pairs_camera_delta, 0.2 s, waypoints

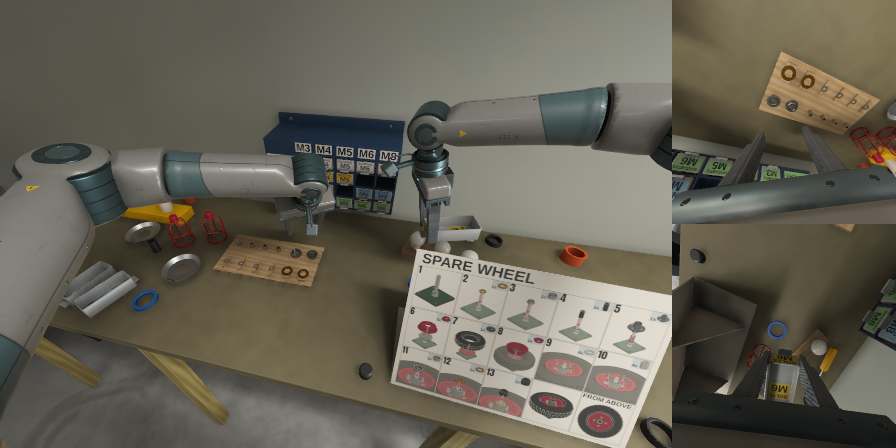R 225 14 650, 20 75 63, 0 -65 76, 51. L -92 7 741, -15 38 91, -94 22 -25, 68. Base. Head -5 40. Camera 617, 0 -76 -65

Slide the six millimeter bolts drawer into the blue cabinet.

R: position x=-100 y=-8 z=-6 rotation rx=+0.3 ry=-30.6 rz=-27.2 grip=-11 | L: position x=-140 y=+19 z=-23 rotation rx=-1.9 ry=-25.3 rz=-22.8 | base forward=+0 left=+0 turn_left=+0.0
